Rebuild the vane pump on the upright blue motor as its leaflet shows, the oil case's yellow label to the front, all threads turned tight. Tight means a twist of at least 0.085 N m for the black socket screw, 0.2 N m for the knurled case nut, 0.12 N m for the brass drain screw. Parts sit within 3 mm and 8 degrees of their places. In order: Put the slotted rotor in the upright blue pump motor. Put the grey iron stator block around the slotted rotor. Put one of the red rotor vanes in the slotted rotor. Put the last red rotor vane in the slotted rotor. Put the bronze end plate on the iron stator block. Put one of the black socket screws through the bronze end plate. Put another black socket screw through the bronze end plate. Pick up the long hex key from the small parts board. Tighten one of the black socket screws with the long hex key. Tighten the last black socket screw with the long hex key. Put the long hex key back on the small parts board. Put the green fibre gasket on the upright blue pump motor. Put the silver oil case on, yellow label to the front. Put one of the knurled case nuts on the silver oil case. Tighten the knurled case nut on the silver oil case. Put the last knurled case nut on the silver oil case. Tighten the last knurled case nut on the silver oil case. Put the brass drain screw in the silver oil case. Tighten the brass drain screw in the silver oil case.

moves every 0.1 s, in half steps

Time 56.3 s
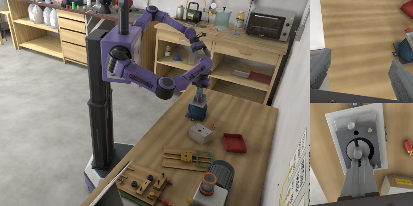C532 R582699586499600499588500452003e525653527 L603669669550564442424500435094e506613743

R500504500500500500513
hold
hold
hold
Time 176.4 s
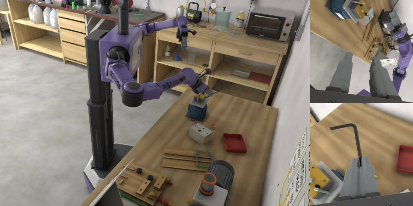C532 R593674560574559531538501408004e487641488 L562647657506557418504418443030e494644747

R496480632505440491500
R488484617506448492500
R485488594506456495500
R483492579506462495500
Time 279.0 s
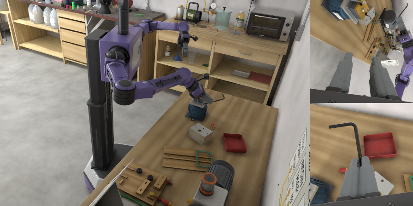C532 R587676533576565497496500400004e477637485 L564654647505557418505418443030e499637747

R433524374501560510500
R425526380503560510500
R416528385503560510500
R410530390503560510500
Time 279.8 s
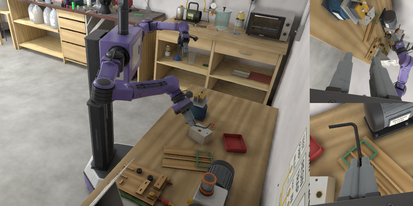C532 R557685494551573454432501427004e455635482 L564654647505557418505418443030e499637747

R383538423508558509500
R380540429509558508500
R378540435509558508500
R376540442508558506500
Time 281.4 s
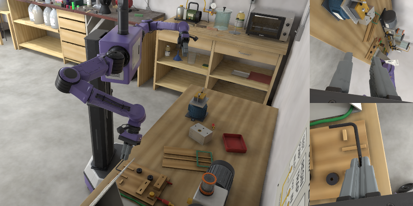C532 R478718466476586455412500547004e417632495 L563654647505557418505418443030e499637747

R497562500
R501550502
R501534502
R500518500502500499500
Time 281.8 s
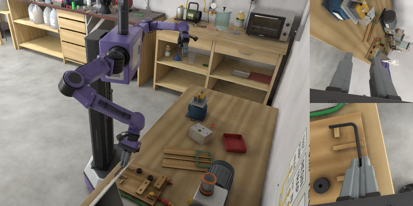C532 R478727466475586455412500548004e421634493 L564654647505557418505418443030e499637747

hold
hold
hold
R501500502500500500518
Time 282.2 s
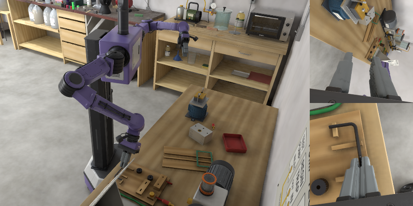C532 R478729466476586456412500548004e421634493 L563654647505557418505418443030e499637747

hold
hold
hold
R498496501
R502482506
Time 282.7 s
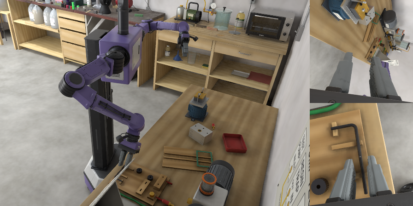C532 R478728466476586456412500548022e421634492 L563654647505557418505418443030e499637747

R506464510500498500500
R520446517500490500500
R534438521503476500540
R556448523507454502540
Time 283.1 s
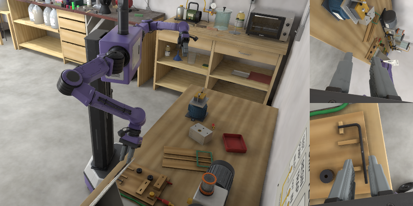C532 R480722468477586455411500546025e419633494 L563654647505557418505418443030e499637747

R575466524510436502540e507488496
R589484522513422503531
R593492521514416501500
R595494522514412501500
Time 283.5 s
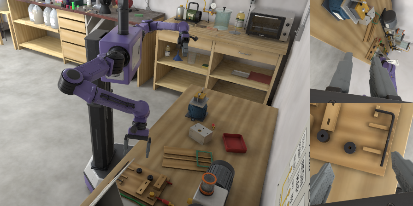C532 R492716472493589455400497509094e420632493 L563654647505557418505418443030e499637747

R593496524514412501500
R593494524513412503500
R593494524511414504500
R593494527511412507500
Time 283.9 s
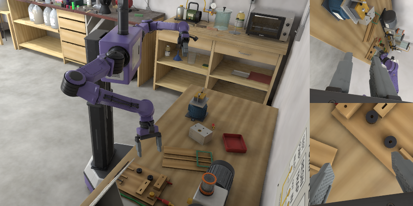C532 R511715477515593466413497452094e425633491 L563654647505557418505418443030e499637747

R590496526511414507500
R586494524509416508500
R577494524508422509500
R566494520506432508500
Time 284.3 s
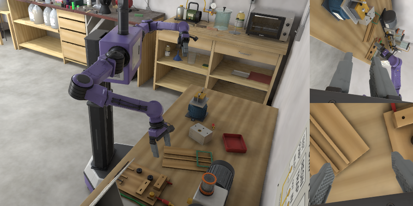C532 R526715481523595482447497415094e434634487 L563654647505557418505418443030e499637747

R557496518504444507500
R550496516502448506500
R551496517501446507500
R559494518502436509500
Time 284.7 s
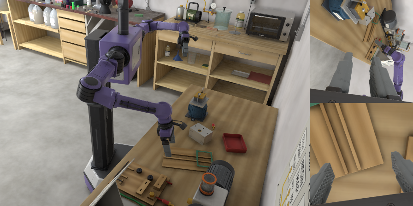C532 R535714484523597492479497402094e442635484 L563654647505557418505418443030e499637747

R572494520502424512500
R579494522499416511500
R582494523497414513500
R582494523495414512500
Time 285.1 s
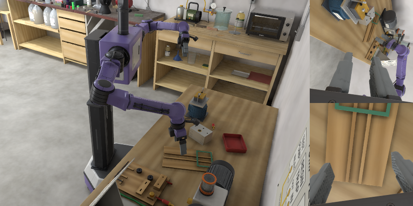C532 R548713488518598502526497404094e457637482 L564654647505557418505418443030e499637747

R580492521493414511500e604508509
R580492521492412509500e604508515
R579494520492412509500e602506522
R582494520489412509500e603500529
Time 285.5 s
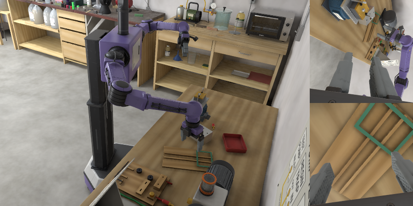C532 R560712491510599505567497425094e476638484 L563654647505557418505418443030e499637747

R581494518489414509500e601500536
R575498518488420507500
R567504514490430506500
R550522510493446504500
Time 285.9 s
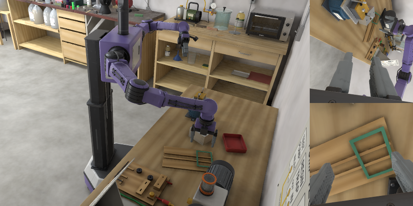C532 R576712495502600502596499472094e493638491 L564654647505557418505418443030e499637747

R534540506495462504500
R517550504
R507544502
R502528499499498498500
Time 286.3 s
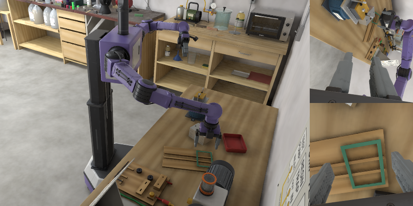C532 R580719496499600500599501489094e500641495 L564654647505557418505418443030e499637747

hold
hold
R500500500
hold
R500502500
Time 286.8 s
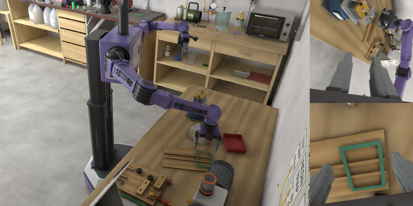C532 R580720495500600500599500489094e500641495 L563654647505557418505418443030e499637747

R501512502
R501526502
R501544502500502500500
R501554502
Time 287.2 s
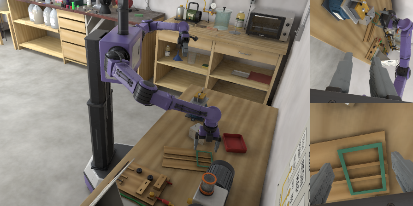C532 R580724496500600500599500489094e501643496 L563654647505557418505418443030e499637747

R501552502
R500538500
R500520500
hold
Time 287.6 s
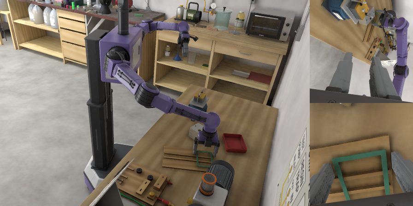C532 R580732496500600500599500488094e502646498 L564654647505557418505418443030e499637747

R498502501
hold
R500500500500500500484
hold
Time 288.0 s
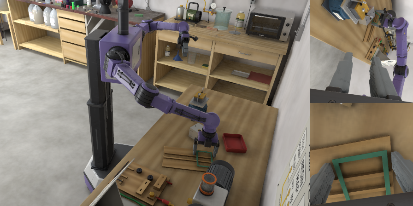C532 R580732496500600500599500488085e502646498 L564654647505557418505418443030e499637747

hold
hold
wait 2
R500482503
R499462508
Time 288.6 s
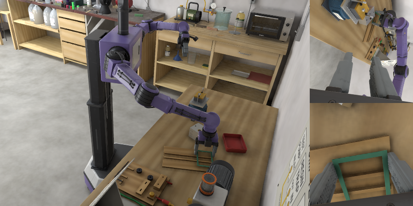C532 R580731496500600500599500488081e502646498 L564654647505557418505418443030e499637747

R502434527500502500500
R503418550500506500500
R505406571500508500500
R506404581501510502500
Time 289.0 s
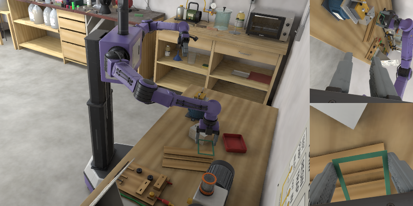C532 R581716505501600499599499485081e500640496 L563654647505557418505418443030e499637747

R507402586501508502500
R508402587501508502500e514468507
R509402589500508500500
R509406592500510500500
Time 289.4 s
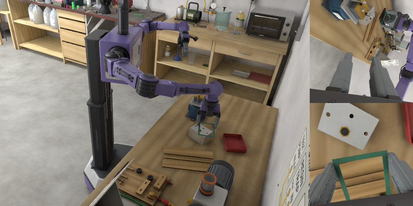C532 R583699520501600500598499480081e502634497 L564654647505557418505418443030e499637747

R509412597500510500500
R509420604501512502500
R509432613501512502500
R510442617501512502500
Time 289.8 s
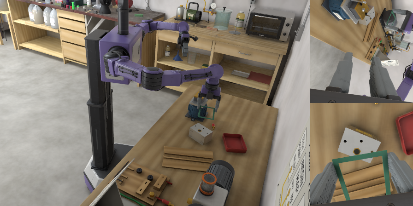C532 R584686538500600500596500473081e507628501 L563654647505557418505418443030e499637747

R509454623500512500500
R512462626500512500500
R512474629500514500500
R512482629500514500500
